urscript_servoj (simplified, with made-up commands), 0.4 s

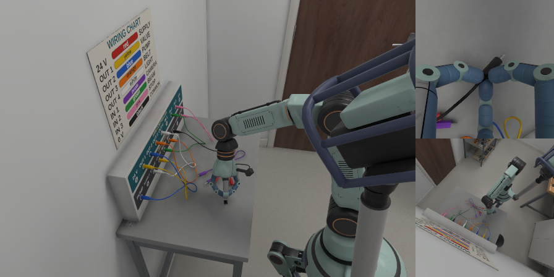R joints -1 0 109 22 69 -65, 363 95 45, -17 35 -92, 58 79 20, 7, tips 0 -11 131, 12 7 130, -8 6 131. Torso joints 89. Base. Camera 131 664 829, 35 -68 -64, -89 -45 -2
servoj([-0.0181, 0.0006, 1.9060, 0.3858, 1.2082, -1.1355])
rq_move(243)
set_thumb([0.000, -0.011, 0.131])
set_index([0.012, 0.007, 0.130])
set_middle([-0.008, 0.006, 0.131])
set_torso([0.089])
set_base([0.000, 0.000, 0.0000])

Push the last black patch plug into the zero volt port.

servoj([-0.0053, -0.0091, 1.9025, 0.3938, 1.2165, -1.1272])
rq_move(255)
set_thumb([0.000, -0.008, 0.129])
set_index([0.011, 0.007, 0.129])
set_middle([-0.003, 0.003, 0.128])
set_base([0.000, 0.000, -0.0002])
